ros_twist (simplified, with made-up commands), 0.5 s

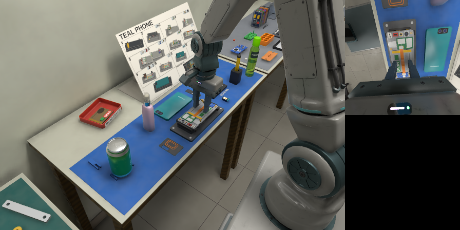R 413 -188 793, 0 0 -100, 99 -10 0, 30. Base. Camera 119 431 1359, 41 -62 -67, -84 -55 0

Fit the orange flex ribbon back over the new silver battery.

twist: {linear: {x: 0.000, y: 0.000, z: 0.010}, angular: {x: 0.00, y: 0.00, z: 0.00}}
gripper: {position: 0.030}
cmd_vel: {linear: {x: 0.000, y: 0.000}, angular: {z: 0.000}}
